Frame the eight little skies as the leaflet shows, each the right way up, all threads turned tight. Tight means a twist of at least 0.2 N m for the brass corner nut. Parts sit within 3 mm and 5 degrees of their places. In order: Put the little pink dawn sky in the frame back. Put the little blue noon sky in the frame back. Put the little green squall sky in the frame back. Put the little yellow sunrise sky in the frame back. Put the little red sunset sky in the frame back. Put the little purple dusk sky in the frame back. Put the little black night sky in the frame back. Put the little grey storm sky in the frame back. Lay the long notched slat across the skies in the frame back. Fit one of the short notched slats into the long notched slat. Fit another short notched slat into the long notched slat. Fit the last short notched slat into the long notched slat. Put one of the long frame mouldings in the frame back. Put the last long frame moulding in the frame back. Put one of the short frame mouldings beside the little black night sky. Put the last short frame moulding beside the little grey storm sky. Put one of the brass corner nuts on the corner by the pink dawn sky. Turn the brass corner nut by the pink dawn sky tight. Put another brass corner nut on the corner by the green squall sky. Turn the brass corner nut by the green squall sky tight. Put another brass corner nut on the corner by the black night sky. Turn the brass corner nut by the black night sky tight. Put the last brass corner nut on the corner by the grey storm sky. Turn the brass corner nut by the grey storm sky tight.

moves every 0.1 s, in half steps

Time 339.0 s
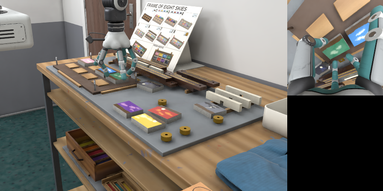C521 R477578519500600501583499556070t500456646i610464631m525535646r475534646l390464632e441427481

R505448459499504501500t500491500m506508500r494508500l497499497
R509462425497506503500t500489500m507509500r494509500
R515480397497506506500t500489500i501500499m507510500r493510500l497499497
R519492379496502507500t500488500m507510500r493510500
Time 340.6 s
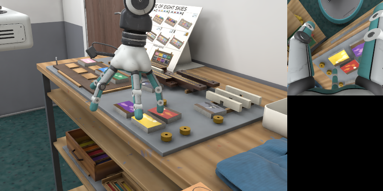C521 R490574424486599492582516555158t500412647i613463629m551571647r448571646l388463630e453422433

R504520471497504500500
R500510492
hold
R500498500
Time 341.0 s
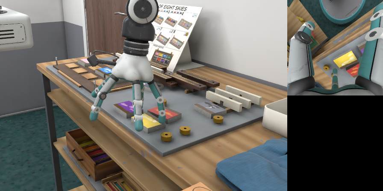C521 R491577420485598491583517554158t500412647i613463629m551571647r448571646l389464631e455424431

Rl497499497
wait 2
Rl498499498
hold
R497500500
R499500501l500500499
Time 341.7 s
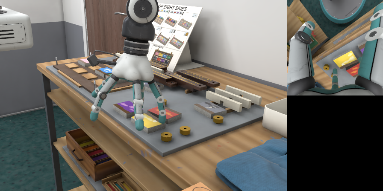C521 R491577420485599491583517554158t500412647i613463629m551571647r448571646l387463629e455424431

hold
hold
R497498500l497499497
R497502500l496499496
